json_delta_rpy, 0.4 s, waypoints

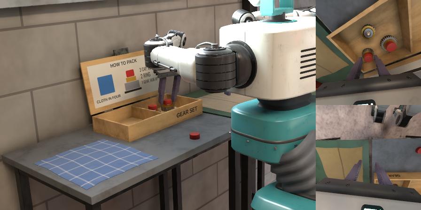R 407 -187 104, 18 0 -98, -1 100 0, 52. L 643 -60 51, 34 -6 -94, 17 99 0, 46. Base. Camera -669 920 486, 79 -56 -27, -59 -81 -5

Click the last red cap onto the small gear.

{"right": {"position": {"x": -0.3, "y": -0.1, "z": -0.8}, "rotation": {"roll": 0.0, "pitch": 0.1, "yaw": 0.0}}, "left": {"position": {"x": -1.2, "y": 0.6, "z": 10.2}, "rotation": {"roll": 0.1, "pitch": -0.2, "yaw": 0.0}}, "base": {"forward": 0.0, "left": 0.1, "turn_left": 0.0}}
